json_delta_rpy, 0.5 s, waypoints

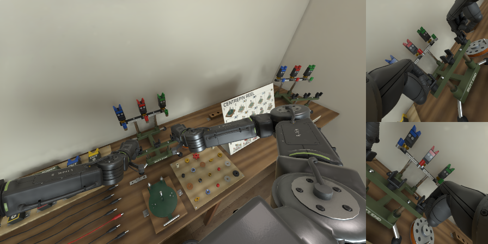R 514 -226 971, 36 0 -93, 93 -1 36, 0, tips 18 37 68, 14 44 106, 5 37 63, -8 34 56, -19 32 50. L 523 -47 971, 31 -19 -93, -81 47 -36, 0, tips 18 -37 68, 14 -46 106, 5 -37 62, -9 -33 55, -19 -33 50. Base. Head -30 43. Camera 114 -41 1477, 63 -37 -68, -51 -86 0

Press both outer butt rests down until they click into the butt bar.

{"right": {"position": {"x": 1.8, "y": -0.8, "z": -17.4}, "rotation": {"roll": -0.1, "pitch": 1.7, "yaw": -0.1}, "thumb": {"thumb_x": 0.0, "thumb_y": 0.1, "thumb_z": 0.0}, "index": {"index_x": 1.9, "index_y": -10.4, "index_z": -3.9}, "middle": {"middle_x": 0.1, "middle_y": 0.4, "middle_z": -0.2}, "ring": {"ring_x": 0.2, "ring_y": -0.2, "ring_z": 0.3}, "little": {"little_x": 0.4, "little_y": 0.0, "little_z": 0.0}}, "left": {"position": {"x": 2.3, "y": 0.4, "z": -17.4}, "rotation": {"roll": 0.8, "pitch": 1.3, "yaw": 0.0}, "thumb": {"thumb_x": 0.0, "thumb_y": 0.5, "thumb_z": -0.2}, "index": {"index_x": 2.7, "index_y": 13.5, "index_z": -4.8}, "middle": {"middle_x": 0.0, "middle_y": 0.0, "middle_z": -0.1}, "ring": {"ring_x": 0.0, "ring_y": 0.0, "ring_z": -0.1}, "little": {"little_x": 0.0, "little_y": 0.0, "little_z": -0.1}}, "base": {"forward": -0.1, "left": 0.0, "turn_left": 0.0}, "head": {"pan": 0.1, "tilt": 0.0}}
